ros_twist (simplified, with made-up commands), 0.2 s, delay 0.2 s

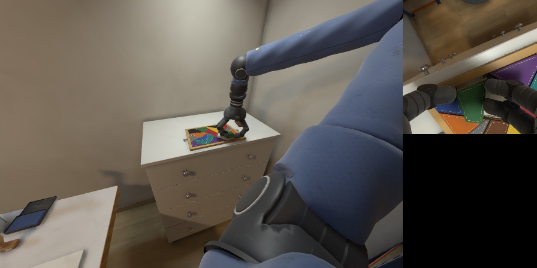R 376 -675 28, 1 1 -100, 86 51 2, 38, tips 0 -30 159, 15 29 160, -15 30 160. Base. Head -51 32. Camera 108 -78 433, 54 -66 -53, -78 -63 0

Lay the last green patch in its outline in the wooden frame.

twist: {linear: {x: 0.002, y: 0.005, z: -0.017}, angular: {x: -0.03, y: -0.02, z: -0.05}}
gripper: {position: 0.023}
thumb: {thumb_x: 0.000, thumb_y: 0.000, thumb_z: 0.000}
index: {index_x: 0.000, index_y: 0.000, index_z: 0.000}
middle: {middle_x: 0.000, middle_y: 0.000, middle_z: 0.000}
cmd_vel: {linear: {x: 0.000, y: 0.000}, angular: {z: 0.00}}
head: {pan: 0.00, tilt: 0.00}
